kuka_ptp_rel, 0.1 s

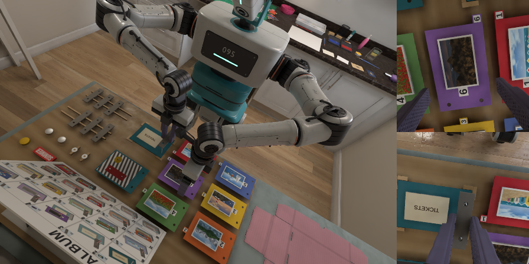R joints 101 20 -100 100 99 -83 79, 422 -42 84, 0 0 -100, 0 100 0, 23. L joints 104 23 -112 86 -76 75 -31, 503 110 56, 0 0 -100, -100 0 0, 108. Torso joints 360. Camera 793 135 684, -61 -12 -78, -47 86 23

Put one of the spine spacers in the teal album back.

R: PTP_REL {A1 -0.09, A2 -0.05, A3 0.01, A4 -0.50, A5 -0.02, A6 -0.06, A7 -0.43}
R: GRIP(0.0)
